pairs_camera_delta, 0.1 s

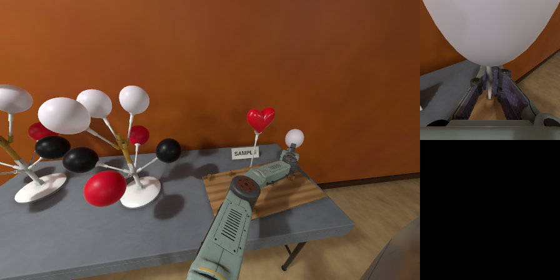R 507 69 889, 50 -24 83, 86 27 -44, 8. Base. Camera 639, 0 -85 -52

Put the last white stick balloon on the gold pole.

position x=+0 y=-20 z=-12 grip=-8 | base forward=+0 left=+0 turn_left=+0.0
